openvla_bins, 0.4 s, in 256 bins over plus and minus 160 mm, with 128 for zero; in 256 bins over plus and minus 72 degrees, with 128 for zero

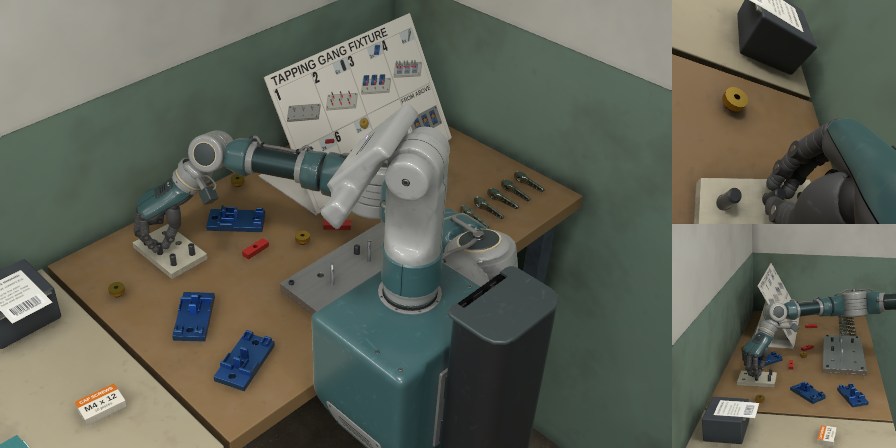R -340 37 1752, -7 79 61, -97 9 -22, 4, tips 16 38 124, 24 57 125, 7 58 125, -10 41 64, -21 40 58. Base. Camera 1159, 0 -78 -62

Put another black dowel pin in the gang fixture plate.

132 108 111 128 127 127 0 128 129 128 128 127 128 127 127 128 128 128 125 128 128 125 128 128 128
